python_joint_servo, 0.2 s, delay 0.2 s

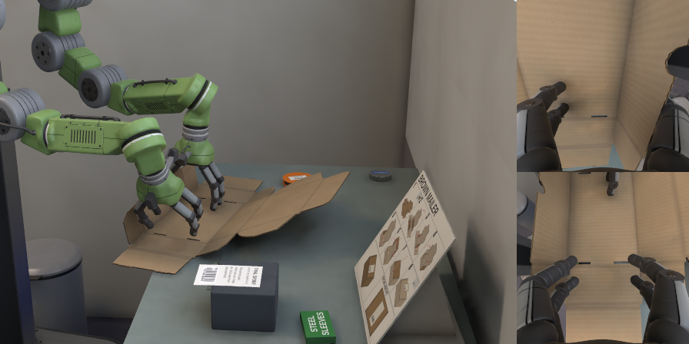R joints 11 -24 86 33 73 -123 39, 481 -146 831, 2 50 -86, 100 -5 -1, 73, tips 18 -44 146, 18 44 146, -18 52 147, -18 -47 147. L joints -21 -15 68 48 53 -136 71, 449 48 803, -9 0 -100, -100 2 9, 110, tips 18 64 147, 18 -62 147, -18 -62 147, -18 64 147. Torso joints 671. Base. Camera 1072 -1578 1519, -25 90 -35, 96 27 0
right.servo_j([0.186, -0.414, 1.493, 0.584, 1.269, -2.140, 0.678])
right.gripper.move(0.073)
right.move_thumb(0.018, -0.044, 0.146)
right.move_index(0.018, 0.044, 0.146)
right.move_middle(-0.018, 0.052, 0.147)
right.move_ring(-0.018, -0.047, 0.147)
left.servo_j([-0.363, -0.256, 1.194, 0.841, 0.926, -2.375, 1.240])
left.gripper.move(0.110)
left.move_thumb(0.018, 0.064, 0.147)
left.move_index(0.018, -0.062, 0.147)
left.move_middle(-0.018, -0.062, 0.147)
left.move_ring(-0.018, 0.064, 0.147)
torso.move(0.671)
base.move(0.000, 0.000, 0.000)

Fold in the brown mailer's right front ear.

right.servo_j([0.426, -0.467, 1.541, 0.588, 1.399, -2.402, 0.655])
right.move_thumb(0.018, -0.045, 0.146)
right.move_index(0.018, 0.045, 0.146)
right.move_middle(-0.018, 0.045, 0.146)
right.move_ring(-0.018, -0.045, 0.147)
left.servo_j([-0.358, -0.231, 1.192, 0.792, 0.936, -2.381, 1.242])
left.gripper.move(0.113)
left.move_thumb(0.018, 0.062, 0.148)
left.move_index(0.018, -0.067, 0.146)
left.move_middle(-0.018, -0.067, 0.146)
torso.move(0.667)
